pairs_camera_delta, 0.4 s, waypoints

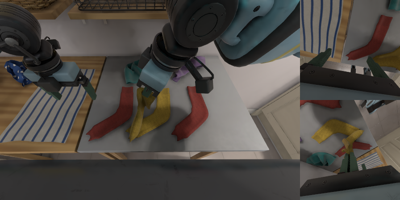R -6 -24 321, -31 44 84, -43 72 -54, 3. L -250 -14 389, 0 56 83, 100 0 0, 110. Base. Head 0 56. Camera 466, 0 -56 -83

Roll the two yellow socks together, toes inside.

R: position x=+7 y=-4 z=+50 rotation rx=+1.2 ry=+2.5 rz=-6.9 grip=-3 | L: position x=+0 y=+0 z=+0 rotation rx=-0.2 ry=-0.1 rz=+0.0 | base forward=+0 left=+0 turn_left=+0.0 | head pan=-0.1 tilt=-0.2
